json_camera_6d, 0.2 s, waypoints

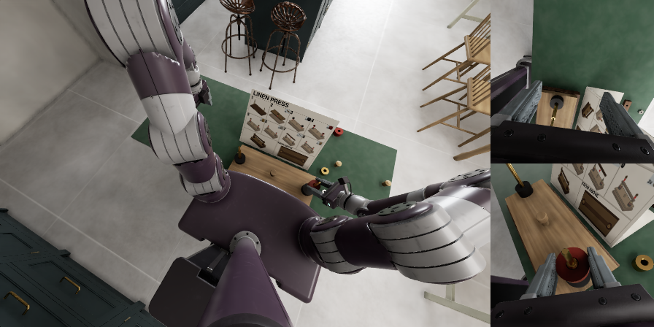R 303 94 715, -47 -30 83, 78 -58 24, 47. L -177 -215 669, 0 36 93, 44 -84 32, 92. Base. Camera 856, 0 -36 -93
{"right": {"position": [0.303, 0.094, 0.715], "rotation": [-0.412, -0.758, -0.505, 0.779, -0.581, 0.236], "gripper": 0.047}, "left": {"position": [-0.177, -0.215, 0.669], "rotation": [-0.898, -0.411, 0.157, 0.440, -0.839, 0.321], "gripper": 0.092}, "base": [0.000, 0.000, 0.000]}

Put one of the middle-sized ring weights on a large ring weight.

{"right": {"position": [0.303, 0.096, 0.720], "rotation": [-0.413, -0.758, -0.505, 0.780, -0.581, 0.234], "gripper": 0.037}, "left": {"position": [-0.177, -0.215, 0.669], "rotation": [-0.898, -0.411, 0.157, 0.440, -0.839, 0.322], "gripper": 0.092}, "base": [0.000, 0.000, 0.000]}
